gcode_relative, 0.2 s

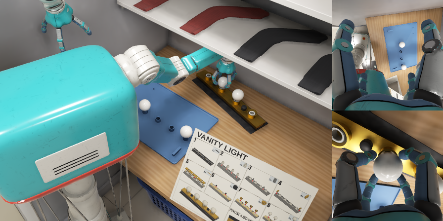R 169 -774 88, -1 0 -100, -97 23 1, 53, tips 0 -34 123, 34 0 123, 0 33 123, -33 0 123. L 272 -141 510, 32 -19 -93, 78 -50 37, 126, tips 0 73 123, 73 0 123, 0 -73 123, -73 0 123. Base. Camera -698 70 1157, 58 -36 -73, -51 -86 2

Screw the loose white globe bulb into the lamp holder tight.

T1 G91 G1 X0.0 Y0.6 Z-0.2 A0.0 B0.3 C18.1 S54.2
T1 M100 (middle) 0.0 1.0 0.0
